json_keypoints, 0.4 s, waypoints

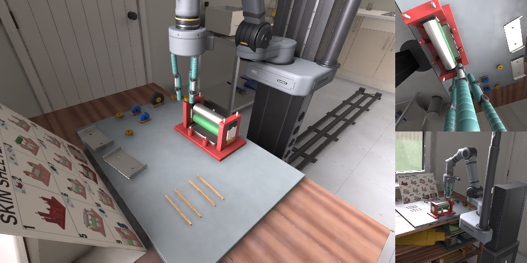R 528 -8 148, 1 0 -100, 91 42 1, 34. Base. Camera 914 474 467, -54 -60 -60, -76 65 3
{"arm": {"points": [527.4, -8.5, 268.2, 503.6, -19.4, 148.1, 552.5, 3.0, 148.4]}, "base": [0.0, 0.0, 0.000]}

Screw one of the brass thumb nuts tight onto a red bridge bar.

{"arm": {"points": [527.7, -8.8, 268.2, 518.8, -21.7, 148.1, 537.3, 5.4, 148.3]}, "base": [0.1, 0.0, 0.000]}
